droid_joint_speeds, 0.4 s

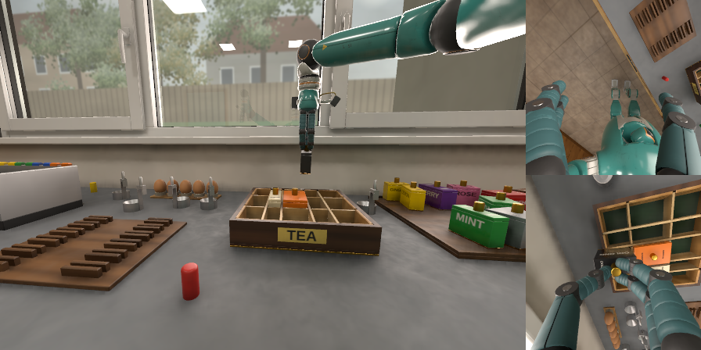R joints 93 101 -65 78 -81 94 61, 476 -572 201, 4 -6 -100, -50 86 -7, 3, tips 0 -10 145, 12 11 146, -12 9 146. L joints 142 58 -76 75 -61 115 -34, 486 145 415, 0 0 -100, 0 -100 0, 126, tips 0 75 145, 12 -74 147, -12 -74 147. Torso joints 416. Base. Head -46 9. Camera 166 -67 205, 69 -71 -16, -72 -70 0

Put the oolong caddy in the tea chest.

[0.00, 0.00, 0.00, -0.01, 0.00, 0.00, 0.00, 1.00, 0.000, 0.000, 0.000, 0.000, 0.000, 0.000, 0.000, 0.000, 0.000, 0.00, 0.00, 0.00, -0.01, 0.00, 0.00, 0.00, 0.00, 0.000, 0.000, 0.000, 0.000, 0.000, 0.000, 0.000, 0.000, 0.000, 0.000, -0.012, -0.013, 0.288, 0.00, 0.00]
